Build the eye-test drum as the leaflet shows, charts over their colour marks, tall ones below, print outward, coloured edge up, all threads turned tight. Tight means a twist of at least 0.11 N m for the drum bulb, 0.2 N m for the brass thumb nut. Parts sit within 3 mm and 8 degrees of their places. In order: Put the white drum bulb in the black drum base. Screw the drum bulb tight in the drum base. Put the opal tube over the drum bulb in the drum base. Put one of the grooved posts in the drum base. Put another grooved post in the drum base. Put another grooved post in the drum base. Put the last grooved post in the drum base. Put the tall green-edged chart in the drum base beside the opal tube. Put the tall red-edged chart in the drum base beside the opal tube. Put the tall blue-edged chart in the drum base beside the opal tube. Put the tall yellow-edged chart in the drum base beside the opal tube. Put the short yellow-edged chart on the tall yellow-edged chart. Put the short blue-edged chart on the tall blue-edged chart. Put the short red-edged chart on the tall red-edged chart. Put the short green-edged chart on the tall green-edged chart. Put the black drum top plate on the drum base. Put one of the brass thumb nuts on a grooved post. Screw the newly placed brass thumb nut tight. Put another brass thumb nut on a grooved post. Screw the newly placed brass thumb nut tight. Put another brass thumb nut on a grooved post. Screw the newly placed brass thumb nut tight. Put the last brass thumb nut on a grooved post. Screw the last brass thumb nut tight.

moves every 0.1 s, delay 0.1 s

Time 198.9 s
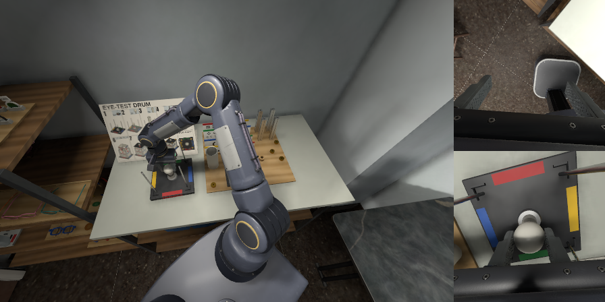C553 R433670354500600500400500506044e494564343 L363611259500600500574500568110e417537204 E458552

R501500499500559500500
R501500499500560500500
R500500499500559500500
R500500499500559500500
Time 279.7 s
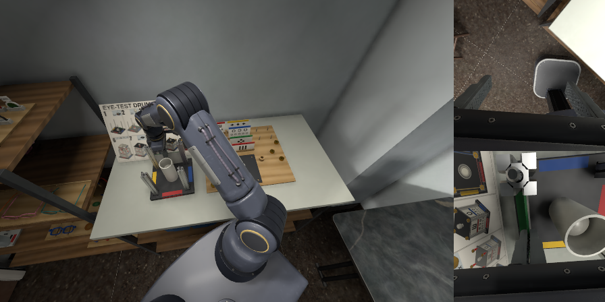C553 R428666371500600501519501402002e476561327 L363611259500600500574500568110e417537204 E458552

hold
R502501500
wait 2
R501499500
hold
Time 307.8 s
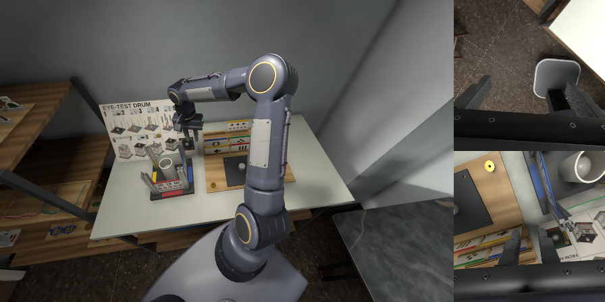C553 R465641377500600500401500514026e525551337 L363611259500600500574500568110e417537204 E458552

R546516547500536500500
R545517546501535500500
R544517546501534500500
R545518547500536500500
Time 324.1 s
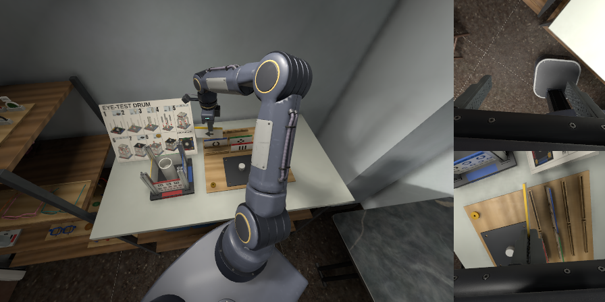C553 R479636386500600500509500600002e528547332 L363611259500600500574500568110e416537204 E458552

R452471470500533500500
R452475470500533500500
R450479469500533501500
R449481468500533501500
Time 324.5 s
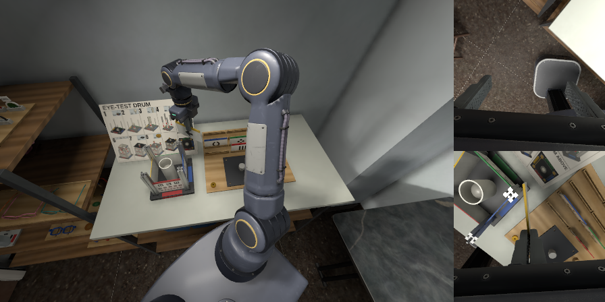C553 R459624374500600500554500584002e520544328 L363611259500600500574500568110e417537204 E458552

R449484468499533500500
R449486468499533500500
R449489468500532501500
R449491468500531501500e465506495
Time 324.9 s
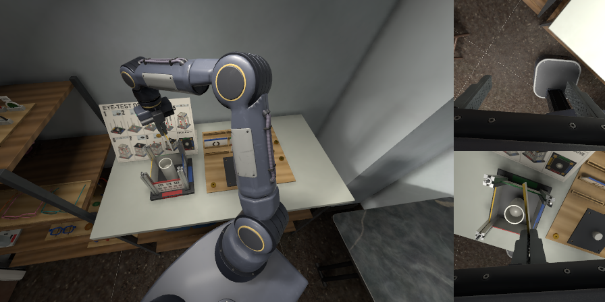C553 R438618361500600500586500551002e507544326 L363611259500600500574500568110e417537204 E458552

R454497471500524501500
R459505475500518501500
R473515482500510501500
R483522488500505500500
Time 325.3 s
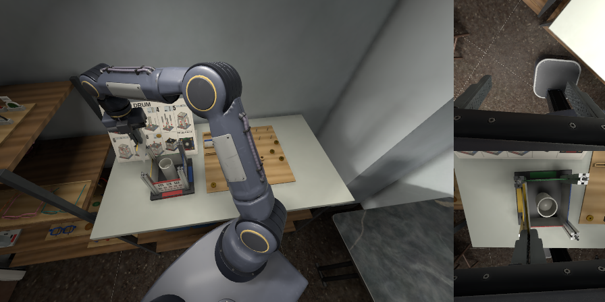C553 R419619350500600500598500521002e494547323 L363611259500600500574500568110e417537204 E458552

R494526496500502500500
R499526499
R502516500
hold
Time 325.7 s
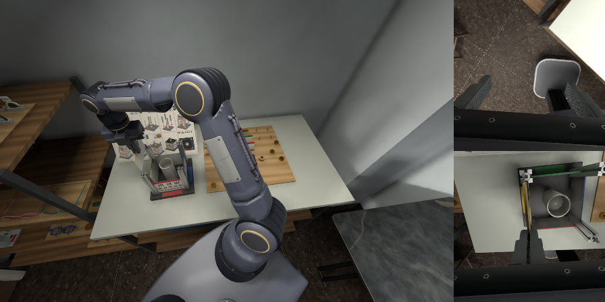C553 R416629348500600500598500519002e488550324 L363611259500600500574500568110e417537204 E458552

hold
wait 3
R502500500
hold
hold
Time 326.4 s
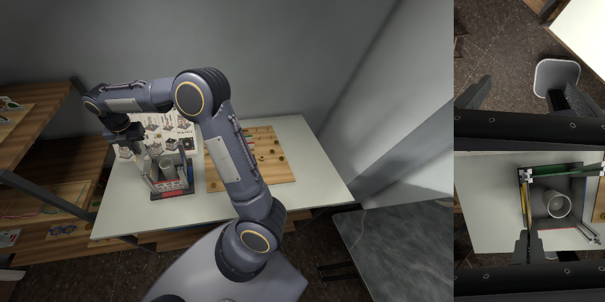C553 R416630348500600500598500519002e488550324 L363611259500600500574500568110e417537204 E458552

hold
R501500500
R501502501
R501504501
R502505500
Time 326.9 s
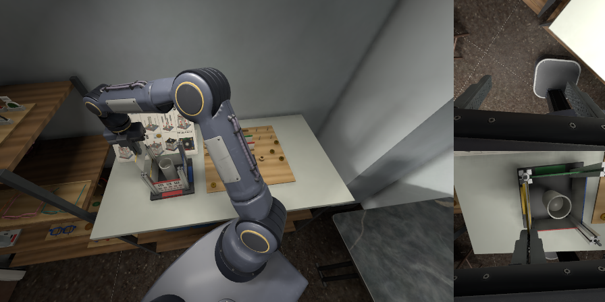C553 R416630349500600500598500519002e488550324 L363611259500600500574500568110e417537204 E458552

R502505500
R502504500
R501504500
R501504499
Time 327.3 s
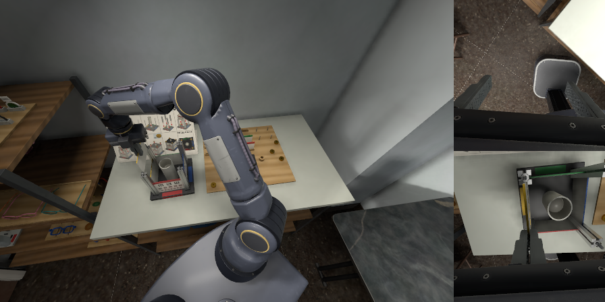C553 R416632349500600500598500519002e488551324 L363611259500600500574500568110e417537204 E458552

R501503499
hold
hold
hold
R501507500
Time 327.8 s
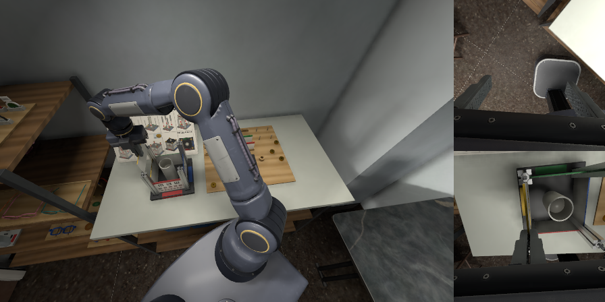C553 R416634349500600500598500519002e487551325 L363611259500600500574500568110e417537204 E458552

R501515500
R502523500
R501526499
R501526499
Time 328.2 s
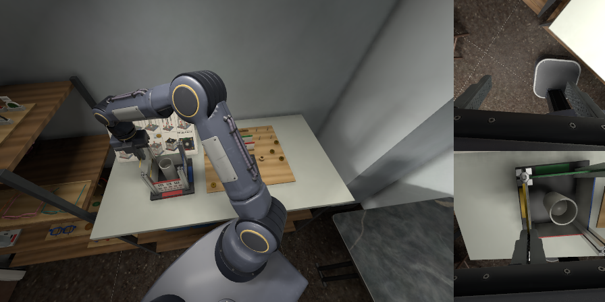C553 R416641349500600500598500519002e486552325 L363611259500600500574500568110e417537204 E458552

R501522500
R502516500
R502511500
hold
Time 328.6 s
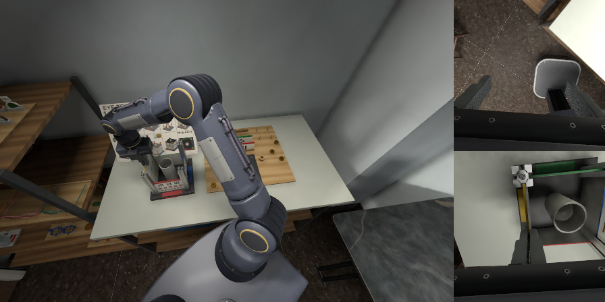C553 R416649349500600500598500519002e484555327 L363611259500600500574500568110e417537204 E458552

hold
hold
R501500499500500500524
hold
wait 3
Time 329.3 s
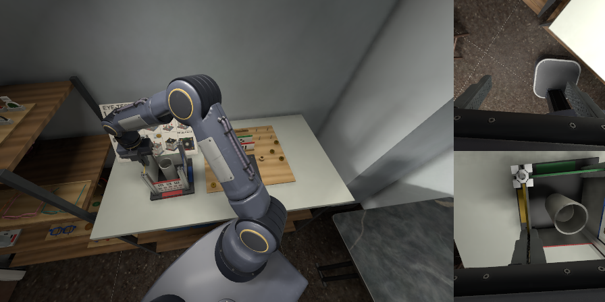C553 R416650349500600500598500519002e483555327 L363611259500600500574500568110e417537204 E458552

hold
R501497500
R501486500
R502473501
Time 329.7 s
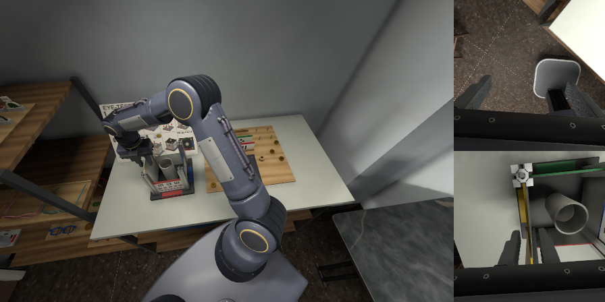C553 R416650349500600500598500519026e483555327 L363611259500600500574500568110e417537204 E458552

R506464503500498501500
R511463507500496500500
R521470515500492500500
R530477523500487500500
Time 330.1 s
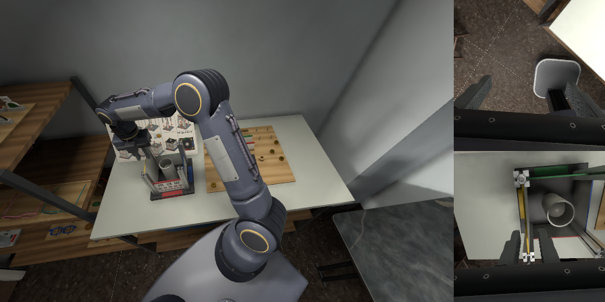C553 R418637350499600500598500521026e488551326 L363611259500600500574500568110e417537204 E458552

R540486531500480500500
R546494535500475500500
R551501538500471499500
R551506538500470499500e533503515
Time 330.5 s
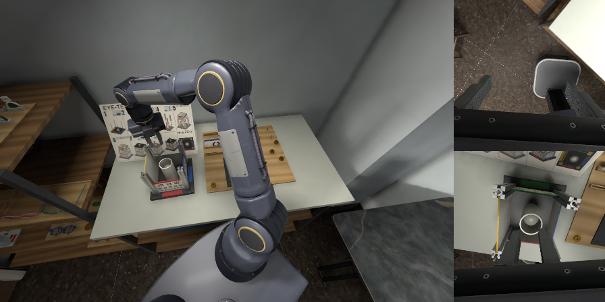C553 R433631362499600500589501546026e500548329 L363611259501600500574500568110e417537204 E458552

R549509538500469500500
R549511538500469500500
R549513537501469500500
R548515537501470500500
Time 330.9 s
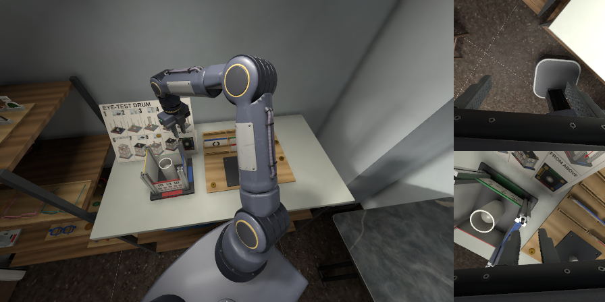C553 R453634378499600500562501579026e513549334 L363611259501600500574500568110e417537204 E458552

R548518536500470500500
R545523535500470499500
R544529533501470499500
R540534530501471500500
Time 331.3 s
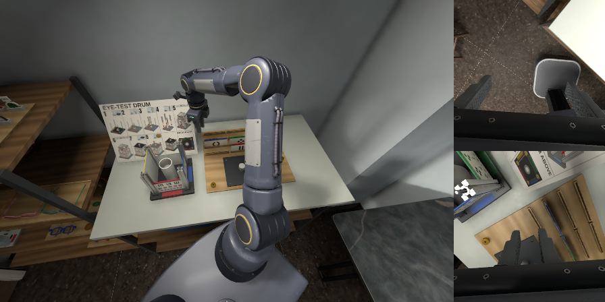C553 R472642393500600499524501597026e522553340 L363611259500600500574500568110e417537204 E458552

R533540524501477500500
R525544519500483500500
R514539511501490500500
R506529504501495500500
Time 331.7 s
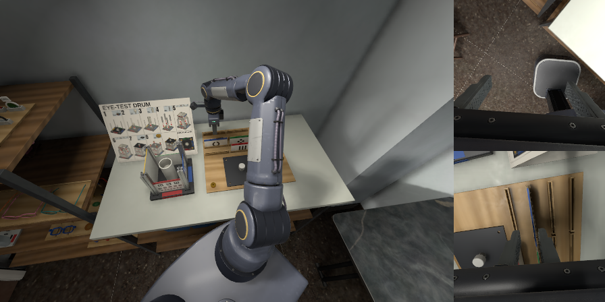C553 R486658403500600499490501599026e526562348 L363611259500600500574500568110e417537204 E458552

R502516499
R501505499
hold
hold
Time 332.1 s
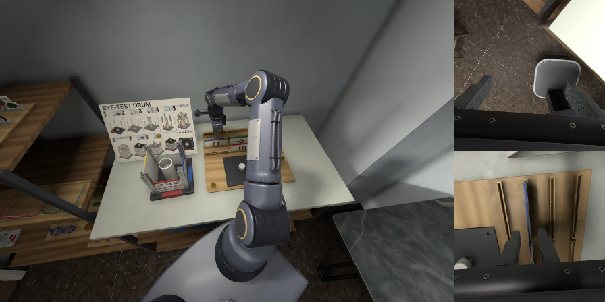C553 R487667405500600500485500599026e526566350 L363611259500600500574500568110e417537204 E458552

hold
hold
R500499499
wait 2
R500508498
R500517498
R501521498
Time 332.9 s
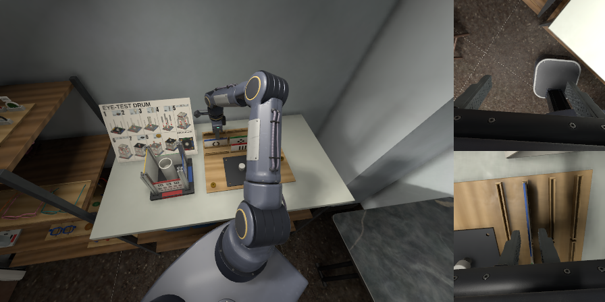C553 R487669404500600500486500599026e526567351 L363611259500600500574500568110e417537204 E458552

R501517499500500500474
R501510499
R500504499
R500501499
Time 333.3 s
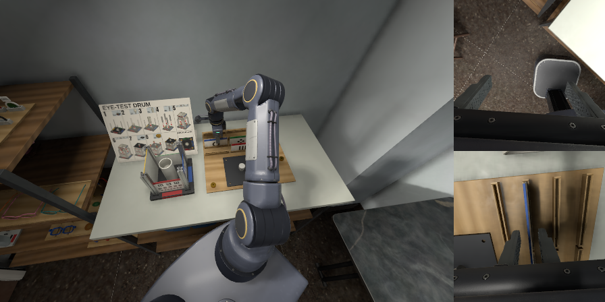C553 R487675404500600500486500599024e525570353 L363611259500600500574500568110e417537204 E458552

hold
hold
hold
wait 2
R501485499
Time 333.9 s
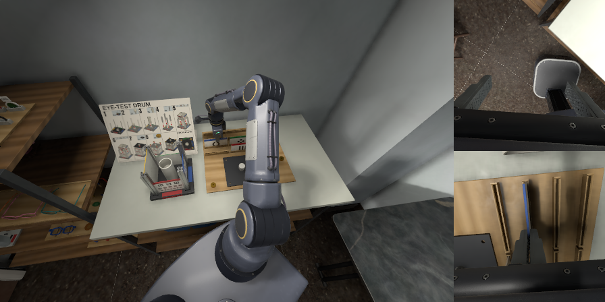C553 R487675404500600500486500599002e525570353 L363611259500600500574500568110e417537204 E458552

R501469499
R500453499
R500448499
R500448500
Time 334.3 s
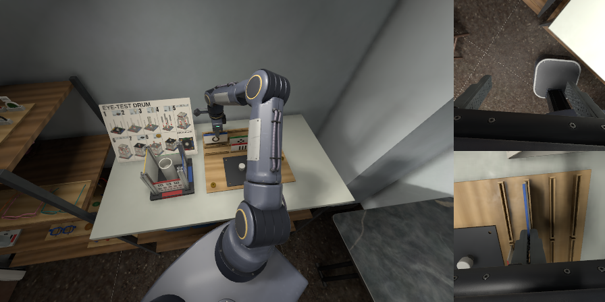C553 R487662404500600500486500599002e526565350 L363611259500600500574500568110e417537204 E458552

R497454496500497500500e506485487
R484458480500478500500
R471461463500458500500
R464465455500450500500
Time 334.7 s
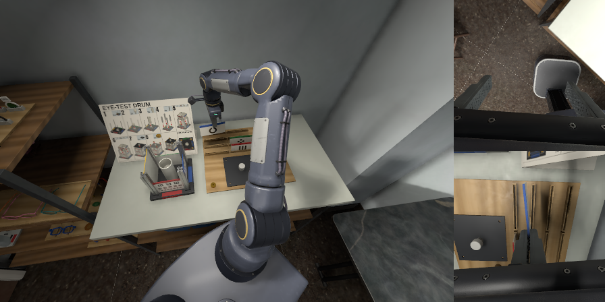C553 R483643399500600500466500594002e529557343 L363611259500600500574500568110e416537204 E458552

R465469457500452500500
R466473459499453500500
R465474458500453500500
R466475459500454500500
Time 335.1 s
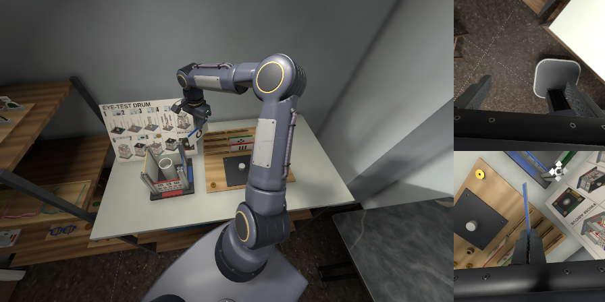C553 R468631382500600500413500550002e528551337 L363611259500600500574500568110e417537204 E458552

R467475459500455500500
R469480461500462500500
R472486465500471500500
R479497474499483500500
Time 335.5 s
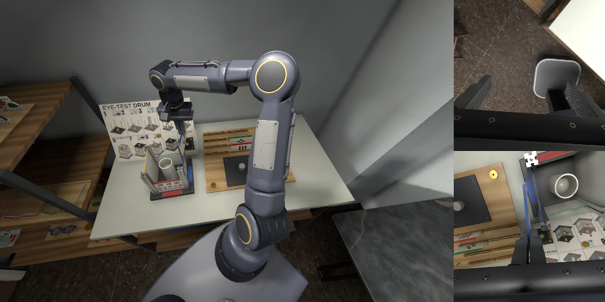C553 R455622366500600501400500493002e526549334 L363611259500600500574500568110e417537204 E458552

R486508482499492500500
R494519491500497500500
R499522497
R501516500
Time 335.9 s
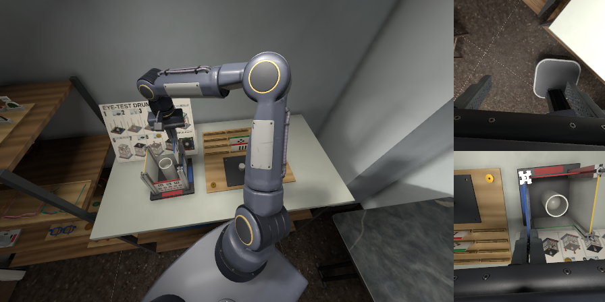C553 R449627360501600500402501481002e522549335 L363611259500600500574500568110e417537204 E458552

R501506500
hold
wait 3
R502499500
hold
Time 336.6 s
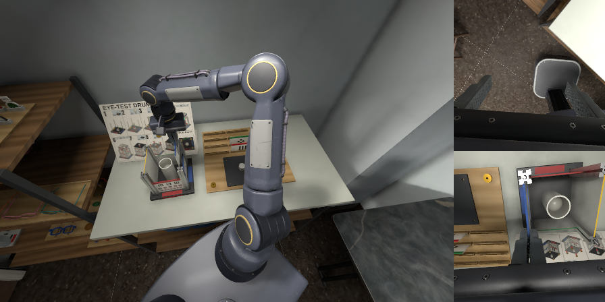C553 R449630360500600500402500481002e521550336 L363611259500600500574500568110e417537204 E458552

hold
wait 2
R501501499
R501503499
R501505499
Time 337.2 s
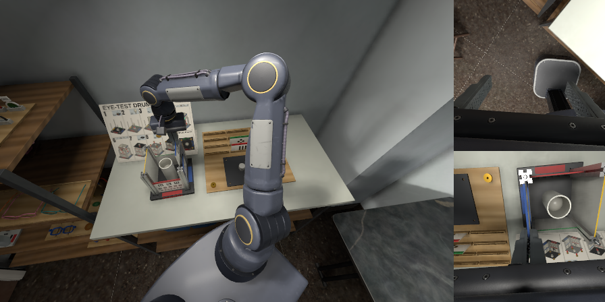C553 R450630360500600500402500481002e521550336 L363611259500600500574500568110e417537204 E458552

R501505499
R501505499
R501505499
R501505499
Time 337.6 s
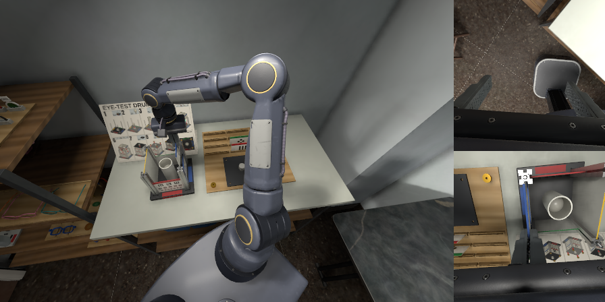C553 R450632360500600500402500481002e521551337 L363611259500600500574500568110e417537204 E458552

R500503500
R500501500
hold
R501500499
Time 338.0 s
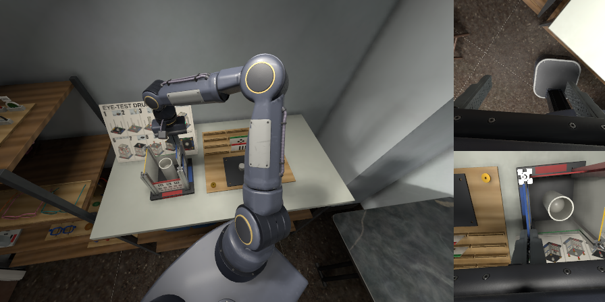C553 R450634360500600500402500481002e521551337 L363611259500600500574500568110e417537204 E458552

hold
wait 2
R501506499
R501514499e499507508
R501523499
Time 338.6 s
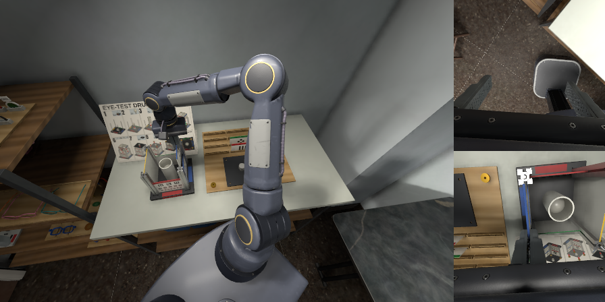C553 R450636360500600500402500481002e521551338 L363611259500600500574500568110e417537204 E458552

R501527500
R501526499
R501523499
R501517499
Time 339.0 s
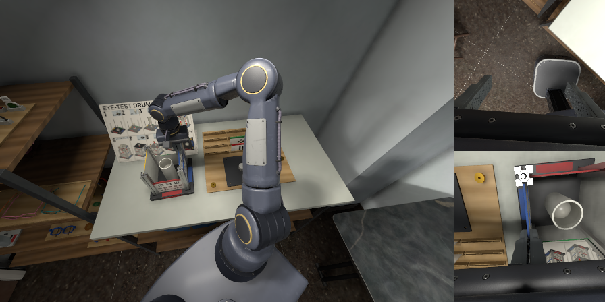C553 R450646360500600500402500481002e519555341 L363611259500600500574500568110e417537204 E458552

R501510500
R501504499
R501501499
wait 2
R501499499
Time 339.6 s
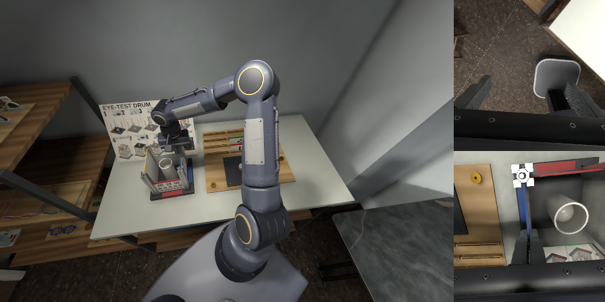C553 R450650360500600500402500481002e518557343 L363611259500600500574500568110e417537204 E458552

hold
hold
hold
R501500499500500500524
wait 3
R500499500
hold
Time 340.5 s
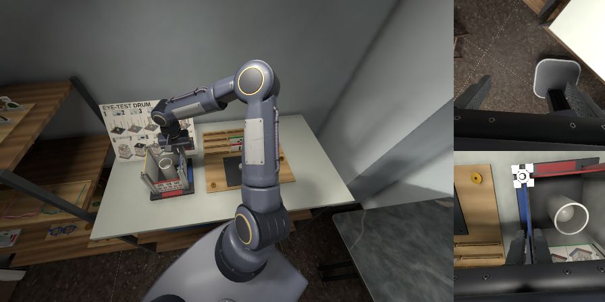C553 R450650360500600500402500481020e518557343 L363611259500600500574500568110e417537204 E458552

R501494499
R501483499
R503475500
R508476503500501501500 L501499499
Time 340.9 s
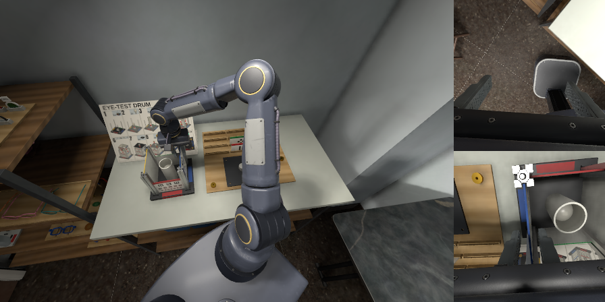C553 R450647360501600500402501481026e519556342 L363611259500600500574500568110e417537204 E458552

R517486508500505500500
R530497514500511500500
R542507520500520500500
R550514525500531500500
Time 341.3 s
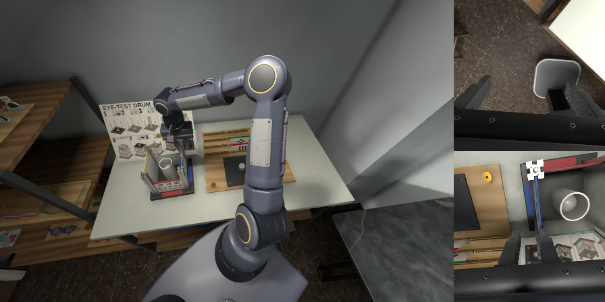C553 R456641363500600500401500488026e524552339 L363611259500600500574500568110e417537204 E458552

R555519527500539500500
R557522527500542500500
R557522527500543500500
R556521527500543500500
